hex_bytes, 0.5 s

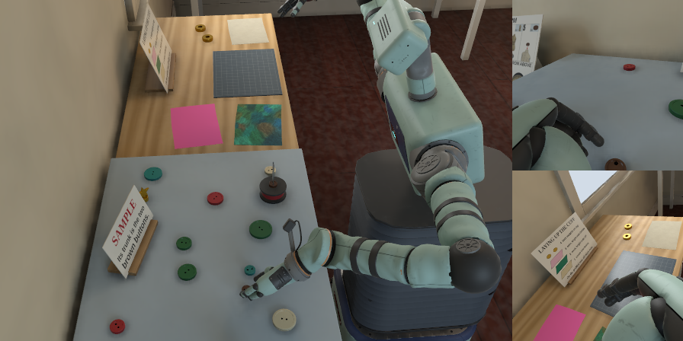R 83 667 1404, -71 54 -46, -30 36 88, 81, tips 13 -10 103, 18 89 104, 3 90 105. L -20 965 686, -51 77 39, 61 0 79, 23, tips 12 -15 105, 13 -64 106, 5 -37 62. Base. Camera 994, -1 67 74, 100 1 0

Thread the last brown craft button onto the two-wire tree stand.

8008008008008008000008008008008008008008008008007BD8008DF800800800B76800800800800800800800800800800800800
